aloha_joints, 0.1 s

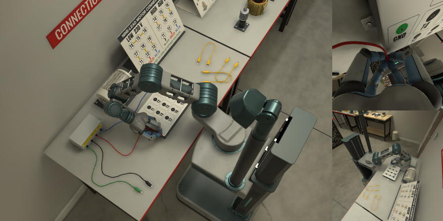R joints 12 -40 50 92 -64 84 -123, 363 143 70, -72 -27 -65, -53 -40 75, 10, tips 0 -19 156, 18 0 157, 0 10 153, -10 0 153. Torso joints 580. Base. Camera -76 613 1539, 29 -36 -89, -83 -55 -5
[0.212, -0.692, 0.881, 1.601, -1.117, 1.464, -2.144, 0.06, 0.000, -0.019, 0.156, 0.018, 0.000, 0.157, 0.000, 0.010, 0.153, -0.010, 0.000, 0.153, 0.580, 0.000, 0.000, 0.000]

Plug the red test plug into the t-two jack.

[0.394, -0.914, 0.753, 1.636, -1.012, 1.378, -2.091, 0.00, 0.000, -0.001, 0.146, -0.009, 0.000, 0.139, 0.000, -0.008, 0.141, 0.007, 0.000, 0.141, 0.581, 0.000, 0.000, 0.000]
